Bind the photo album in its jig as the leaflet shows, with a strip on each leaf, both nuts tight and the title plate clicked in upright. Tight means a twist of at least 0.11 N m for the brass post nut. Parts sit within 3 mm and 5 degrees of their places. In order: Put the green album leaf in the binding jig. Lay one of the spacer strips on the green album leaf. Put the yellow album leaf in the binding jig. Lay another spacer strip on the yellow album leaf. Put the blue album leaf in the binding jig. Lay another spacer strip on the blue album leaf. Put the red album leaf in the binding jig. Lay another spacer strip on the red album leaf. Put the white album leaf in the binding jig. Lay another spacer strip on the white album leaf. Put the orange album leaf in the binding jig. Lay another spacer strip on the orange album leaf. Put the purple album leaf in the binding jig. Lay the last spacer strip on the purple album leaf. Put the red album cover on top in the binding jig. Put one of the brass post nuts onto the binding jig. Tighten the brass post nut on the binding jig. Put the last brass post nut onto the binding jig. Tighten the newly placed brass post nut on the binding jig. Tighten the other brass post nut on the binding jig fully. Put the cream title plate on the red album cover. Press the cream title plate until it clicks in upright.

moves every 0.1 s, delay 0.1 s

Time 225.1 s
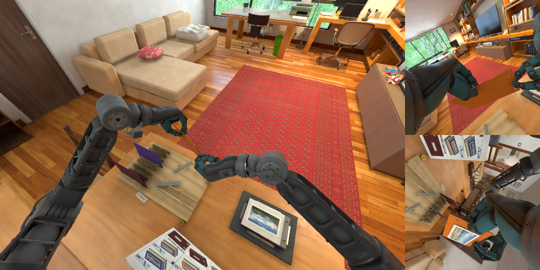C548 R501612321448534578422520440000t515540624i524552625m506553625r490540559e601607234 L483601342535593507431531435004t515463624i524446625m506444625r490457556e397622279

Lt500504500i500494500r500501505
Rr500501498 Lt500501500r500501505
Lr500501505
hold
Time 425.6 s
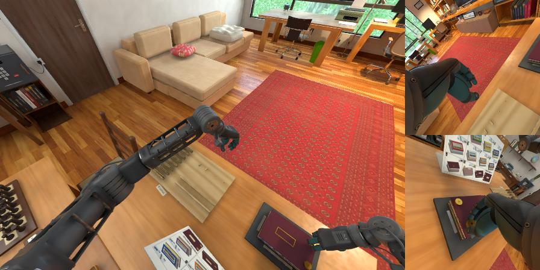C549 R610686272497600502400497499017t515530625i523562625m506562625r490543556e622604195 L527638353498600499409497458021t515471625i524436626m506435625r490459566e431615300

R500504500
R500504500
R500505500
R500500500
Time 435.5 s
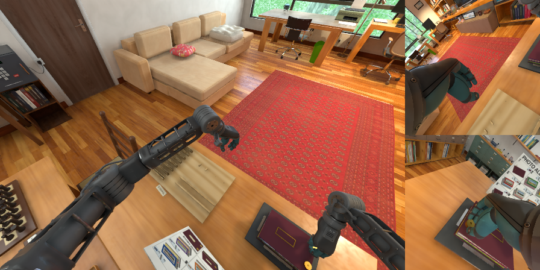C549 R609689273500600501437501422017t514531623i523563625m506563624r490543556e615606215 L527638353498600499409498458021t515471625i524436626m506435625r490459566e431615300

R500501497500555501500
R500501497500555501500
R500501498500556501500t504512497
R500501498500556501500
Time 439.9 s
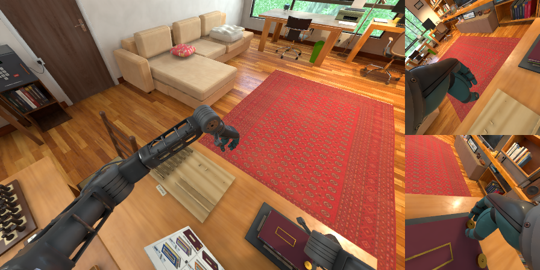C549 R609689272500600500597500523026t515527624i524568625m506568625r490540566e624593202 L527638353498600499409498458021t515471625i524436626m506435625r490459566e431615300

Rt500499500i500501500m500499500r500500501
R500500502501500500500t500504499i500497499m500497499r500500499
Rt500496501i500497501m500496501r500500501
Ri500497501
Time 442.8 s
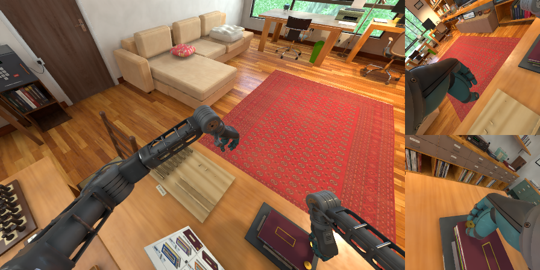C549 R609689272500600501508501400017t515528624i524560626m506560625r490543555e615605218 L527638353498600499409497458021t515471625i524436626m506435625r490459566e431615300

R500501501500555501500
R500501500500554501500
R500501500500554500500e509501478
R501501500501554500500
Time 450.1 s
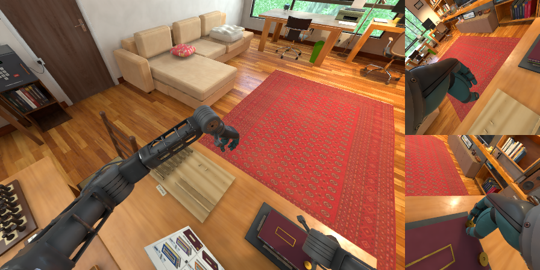C549 R610689272500600501600500498017t514529624i524561625m506561625r490541557e623595205 L527638353498600499409497458021t515471625i524436626m506435625r490459566e431615300

R500500500500554500500t503514496i499493498m500493497
R500500501500554501500t503514496
R500500501500555501500i498493498
R500500500500555500500
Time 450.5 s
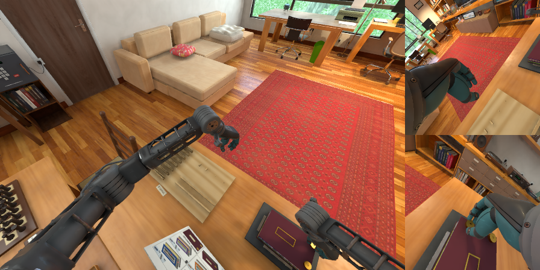C549 R609689272500600501569501428016t514529624i524561625m506560625r490543556e618602215 L527638353498600499409497458021t515471625i524436626m506435625r490459566e431615300

R500500500500555500500
R501500500500555501500
R501500500500554501500
R501501499500554500500
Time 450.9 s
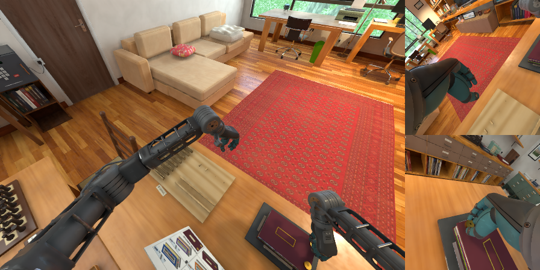C549 R609689272500600501497501400016t515530624i524562625m506560625r490543555e614607218 L527638353498600499409497458021t515471625i524436626m506435625r490459566e431615300

R501501499500554500500e506502485
R501501499500554501500
R501501499500554501500
R501501498500554500500
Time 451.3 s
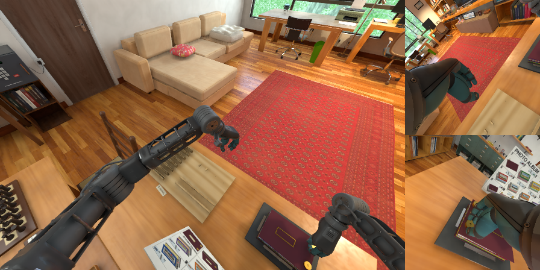C549 R609689273500600500428500431016t515529624i523561625m506560625r490543555e616608212 L527638353498600499409498458021t515471625i524436626m506435625r490459566e431615300

R501501498501554500500
R501501498501555500500m500495498
R501501498501555500500
R501501497501554500500
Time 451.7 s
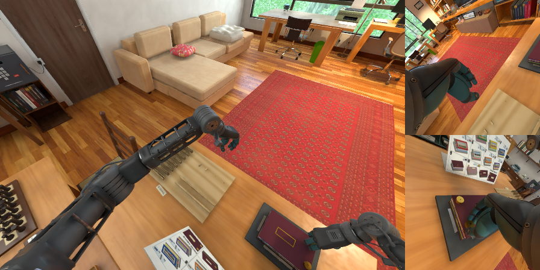C549 R609689273500600500400500502016t514529624i523561625m506560625r490543555e621607196 L527638353498600499409498458021t515471625i524436626m506435625r490459566e431615300

R501501497501554500500
R501501497501549500500
R501501497501539500500
R500501498501531500500
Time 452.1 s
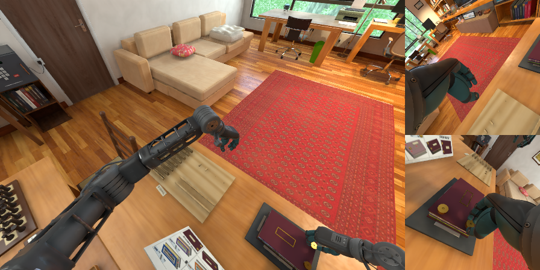C549 R609689273500600500429500571016t514530624i523562625m506561625r490543555e624600179 L527638353498600499409498458021t515471625i524436626m506435625r490459566e431615300

R500501497501528500500
R500501498501521500500
R499501498500510500500
R499501498500503499500
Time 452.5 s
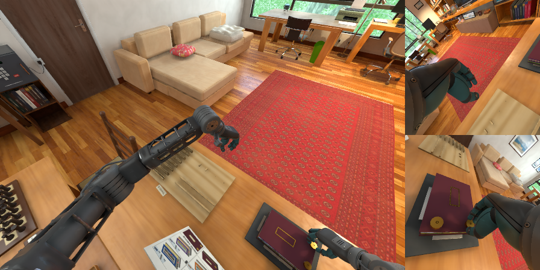C549 R610689273499600500463499593016t515530624i524562625m507561625r490543555e625596174 L527638353498600499409497458021t515471625i524436626m506435625r490459566e431615300

hold
hold
Rt503513497i499491497m499493498
R499501498500499500500t502506499i499495499m500496499
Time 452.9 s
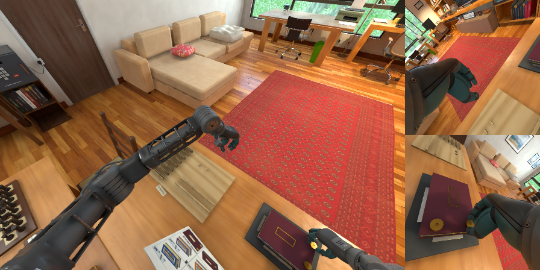C549 R610689273500600500466499594016t515530624i524562625m506561625r490543555e625596174 L527638353498600499409497458021t515471625i524436626m506435625r490459566e431615300

R499501498500498500500t500500499i499500500m501500500
R499501498499491500500t500498500i500502500m500502500
R499501498499480499500t500496500i500504500m500504500
R499501499500473499500t500493500i500507499m500508499r500499502
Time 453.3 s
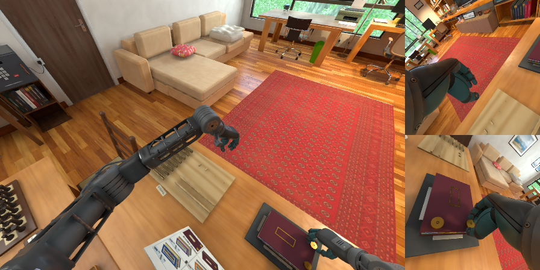C549 R609689272500600500458500591020t515529624i524565626m507563626r490543555e625596174 L527638353498600499409497458021t515471625i524436626m506435625r490459566e431615300

R499501500500469500500t500495500i500507499m500508499r500499505
R500500500500461500500i500504500r500499506
R500499501500451500500m500502500r500499505
R499499501500446500500i500499500m500499500r500499505
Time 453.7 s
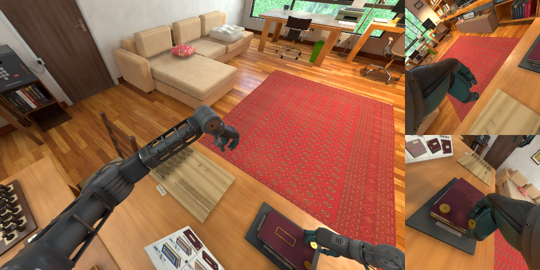C549 R609689272500600501419500559033t515523624i524571625m506572625r490542561e624601180 L527638353498600499409497458021t515471625i524436626m506435625r490459566e431615300

R499500501499445500500i500499500r500498504
R500500501499446499500r500499503
R500500501499446499500
R500500500499445499500
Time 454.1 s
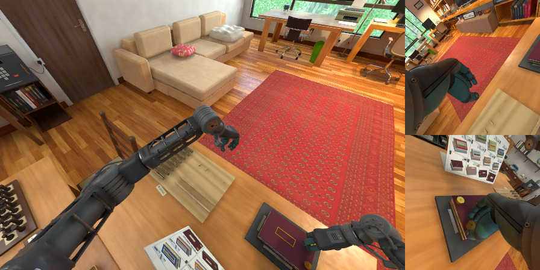C549 R609689272499600501401499484032t515523624i524570625m506570625r490540565e621608197 L527638353498600499409497458021t515471625i524436626m506435625r490459566e431615300

R500499500499445499500
R501499501500445498500
R501500501500446498500
R501500500499446498500
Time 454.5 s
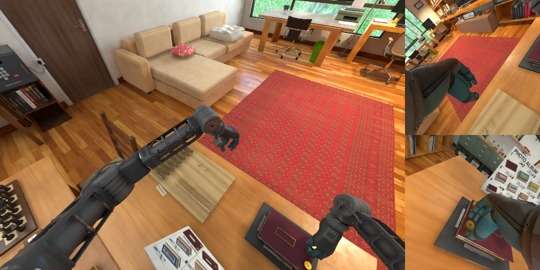C549 R609689272499600501442500419032t515523624i524570625m506570625r490540566e616609212 L527638353498600499409497458021t515471625i524436626m506435625r490459566e431615300

R501500500499445498500
R501500501500445499500
R500500501500445499500
R500499500500446499500
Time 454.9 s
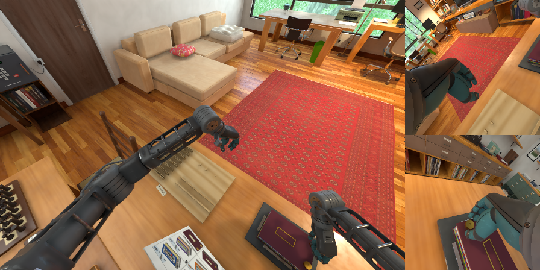C549 R609689272499600500516500401032t515523624i524570625m506570625r490540566e614607217 L527638353498600499409497458021t515471625i524436626m506435625r490459566e431615300

R500500500500446499500
R501500500500446499500e512484486
R500500500500446500500
R500500500500446500500
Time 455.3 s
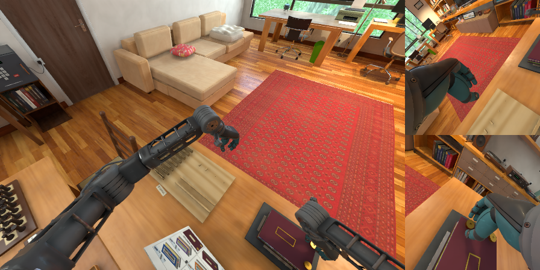C549 R609689272500600500582500442032t515523624i524570625m506570625r490540566e618602214 L527638353498600499409497458021t515471625i524436626m506435625r490459566e431615300

R500500500500446500500t500503500i500497500m500497500
R500500500500446500500t501503500i500498500m500499500
R501499499500450499500i500497500m500498500
R501500499500468499500t501503500m500499500
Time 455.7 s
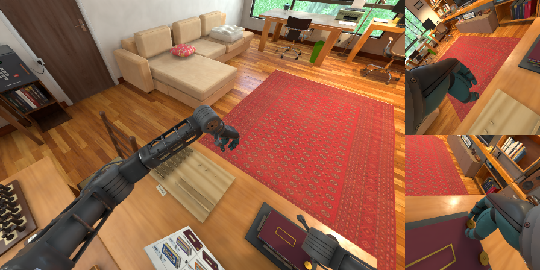C549 R609689272500600500599500516028t515525624i524568625m506569625r490540566e624595203 L527638353498600499409497458021t515471625i524436626m506435625r490459566e431615300

R500500500t500501500i500499500
Rt500504500i500498500m500498500
Ri500495500m500496500
hold
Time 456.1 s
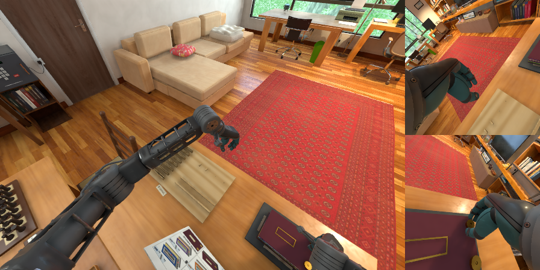C549 R609689272500600500594500535023t515528624i524566625m506567625r490540566e625593197 L527638353498600499409497458021t515471625i524436626m506435625r490459566e431615300

Rt499500500i500495500m500496500
Rt500498501i500500499m500496501
Rt500498500m500496500
Rt500501500i500498500m500501500
Rt500507498i499495499m500498498r500500499
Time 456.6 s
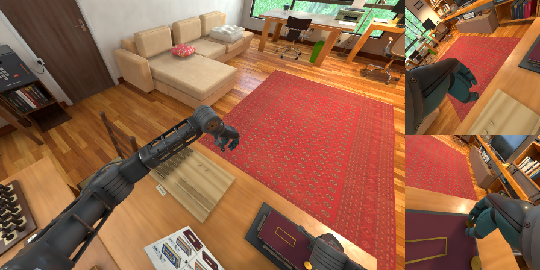C549 R609689272500600500594500534021t515527625i524564625m506562626r490540566e625593197 L527638353498600499409497458021t515471625i524436626m506435625r490459566e431615300

Rt500509498i499494499r500500497
Rt500506499
Rt501507499r500500497
Rt501508498i499494499m500497499r500500497
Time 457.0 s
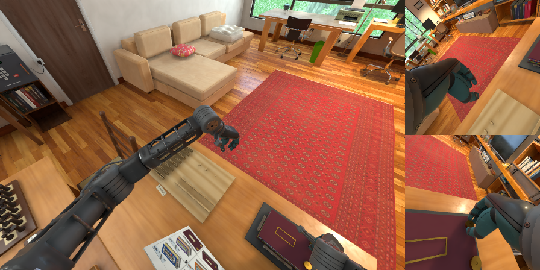C549 R609689272500600500594500534018t515529624i524562625m507562625r490541563e625593197 L527638353498600499409497458021t515471625i524436626m506435625r490459566e431615300

hold
Rm499496499r500500497
R500500500500503500500
R500501500500521501500r500501497
